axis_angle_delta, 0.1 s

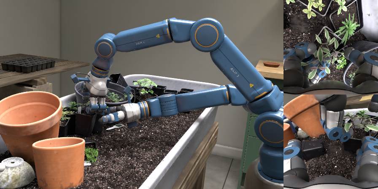R 339 614 100, 15 97 -18, 95 -19 -26, 115, tips 0 -72 115, 16 71 117, -15 70 117. L 410 648 132, 31 16 -94, 93 12 33, 50, tips 0 37 108, 15 -36 110, -15 -36 110. Camera -673 929 455, 89 -39 -25, -39 -92 6

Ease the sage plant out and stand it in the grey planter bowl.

right position: -0.1 0.0 -0.2; rotation: -0.03 0.49 0.87 0.8; thumb: 0.0 0.0 0.0; index: -0.2 -0.6 0.3; middle: 0.0 0.0 0.0
left position: 0.1 0.7 -0.2; rotation: 0.00 0.01 -1.00 1.5; gripper: 5.0; thumb: 0.0 0.0 0.0; index: -0.2 0.1 0.0; middle: 0.2 0.0 0.0
